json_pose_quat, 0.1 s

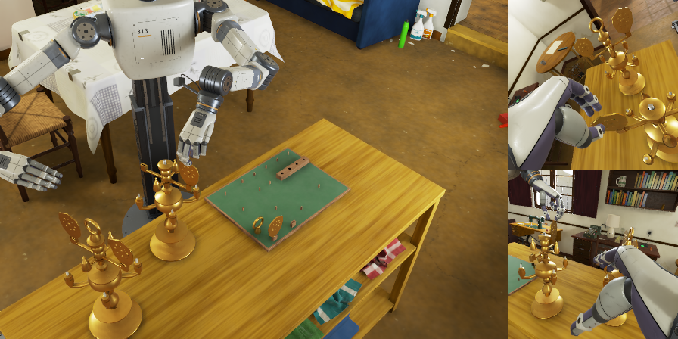R 550 -426 1178, 2 69 -72, 79 44 44, 96, tips 15 -12 123, 21 106 124, 4 106 125, -13 107 122, -28 104 102. L 673 -50 1238, 2 -9 -100, -72 69 -8, 20, tips 15 -29 124, 24 -64 125, 6 -64 125, -10 -40 65, -22 -39 59. Base. Camera 1721 -324 2156, -68 31 -66, 38 93 4
{"right": {"position": [0.550, -0.426, 1.178], "rotation": [0.155, -0.409, -0.834, -0.338], "gripper": 0.096, "thumb": [0.015, -0.012, 0.123], "index": [0.021, 0.106, 0.124], "middle": [0.004, 0.106, 0.125], "ring": [-0.013, 0.107, 0.122], "little": [-0.028, 0.104, 0.102]}, "left": {"position": [0.673, -0.050, 1.238], "rotation": [0.009, 0.390, -0.920, 0.046], "gripper": 0.020, "thumb": [0.015, -0.029, 0.124], "index": [0.024, -0.064, 0.125], "middle": [0.006, -0.064, 0.125], "ring": [-0.010, -0.040, 0.065], "little": [-0.022, -0.039, 0.059]}, "base": [0.000, 0.000, 0.000]}

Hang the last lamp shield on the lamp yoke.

{"right": {"position": [0.550, -0.425, 1.178]}, "left": {"position": [0.677, -0.021, 1.251], "rotation": [0.004, 0.442, -0.896, 0.043], "ring": [-0.010, -0.040, 0.066], "little": [-0.021, -0.040, 0.059]}}
